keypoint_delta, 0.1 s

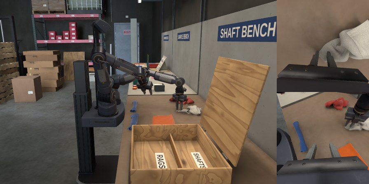R 69 395 1622, 27 77 59, 91 0 -42, 44. L 330 551 1703, 0 100 0, 72 0 -70, 26. Base. Camera 1374, 0 23 97, 100 1 0

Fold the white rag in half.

R500500500 L500503500 B500500500
